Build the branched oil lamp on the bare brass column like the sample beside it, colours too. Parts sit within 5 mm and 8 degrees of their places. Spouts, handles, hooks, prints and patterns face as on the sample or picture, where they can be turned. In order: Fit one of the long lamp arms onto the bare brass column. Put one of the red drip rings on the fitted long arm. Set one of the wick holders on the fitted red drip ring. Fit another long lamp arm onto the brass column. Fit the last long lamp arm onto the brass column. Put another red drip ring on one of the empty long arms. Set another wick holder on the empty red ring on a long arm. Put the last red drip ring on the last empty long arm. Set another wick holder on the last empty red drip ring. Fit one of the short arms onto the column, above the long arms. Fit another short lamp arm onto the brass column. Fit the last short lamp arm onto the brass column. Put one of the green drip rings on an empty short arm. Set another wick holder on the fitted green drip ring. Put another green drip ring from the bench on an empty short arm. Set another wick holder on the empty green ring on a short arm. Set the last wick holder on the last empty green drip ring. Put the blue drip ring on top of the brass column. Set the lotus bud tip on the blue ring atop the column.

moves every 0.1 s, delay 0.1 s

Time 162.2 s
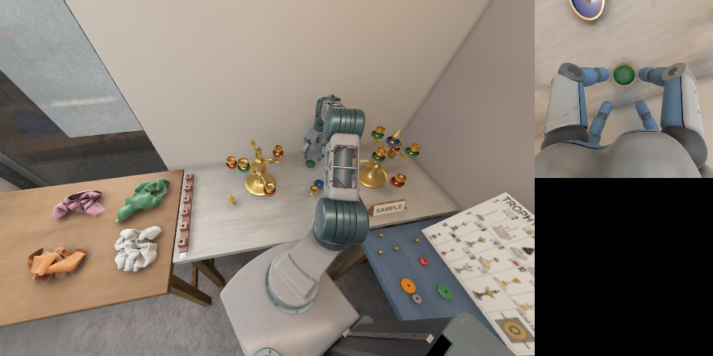C551 R564674430500600500450500586071t500455657i545500657m500545657r456500658e557583363 E467551

R500537500
R500531500
R500520500
R500509500
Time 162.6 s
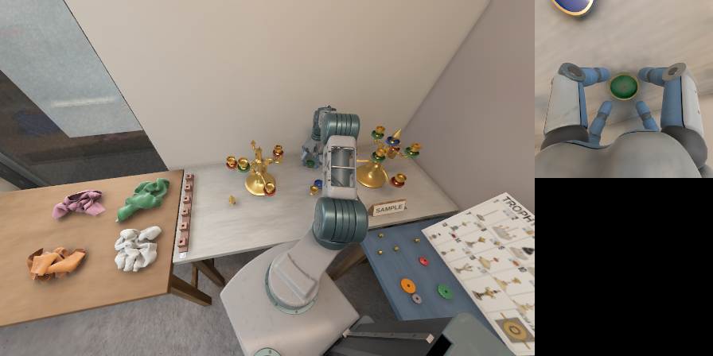C551 R564688430500600500450500586071t500455657i545500657m500545657r456500658e557589366 E467551

hold
hold
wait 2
Rt500505500i495500500m500495500r506500500
hold
